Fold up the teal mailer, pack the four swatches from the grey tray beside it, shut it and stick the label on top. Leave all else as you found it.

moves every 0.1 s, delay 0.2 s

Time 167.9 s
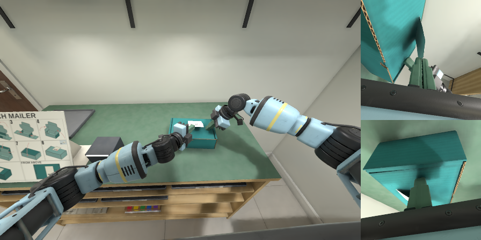C540 R535614366454587518496518402000e607566295 L515604359556522580501403526000e413596284 E496540

L500513499
L500512500
L500510501
L500509501
L500506501
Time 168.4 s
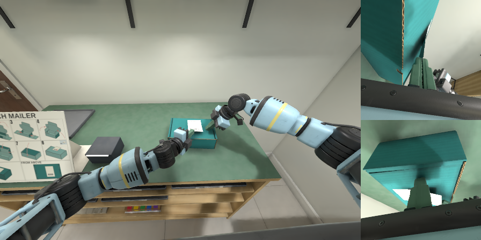C540 R535614366454587518496518402000e607566295 L515611359556522580501403526000e415601281 E496540

hold
hold
R500506500 L500498501500500500512
R500507500 L500496501
L500496501
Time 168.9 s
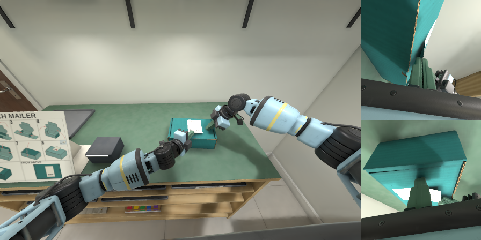C540 R535614366454587518496518402000e607566295 L515613359556522580501403526000e415602280 E496540

L500499499
L500500493
L500500486
L500499482
L500499484498499500488
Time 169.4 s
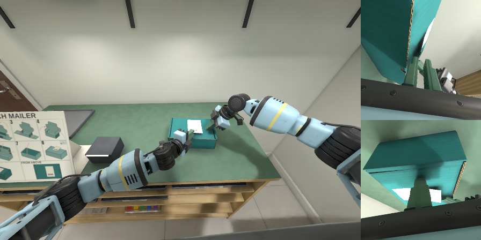C540 R535614366453587518496518402000e607566295 L515611357556522580501403526012e414602280 E496540

L505494497490497502500e505485514
L511489511480494504500e517468531
L513486517476492505500e527461535
L513488517476492506500
L510491524480494505500
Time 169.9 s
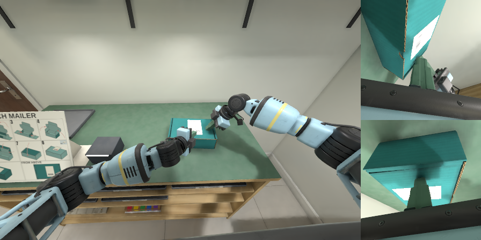C540 R535614366454587518496518402000e607566295 L517608355550539577502410544000e416597285 E496540

L508498532485496503500
L505505539492498501500
L502509542
L500512540
L500514534
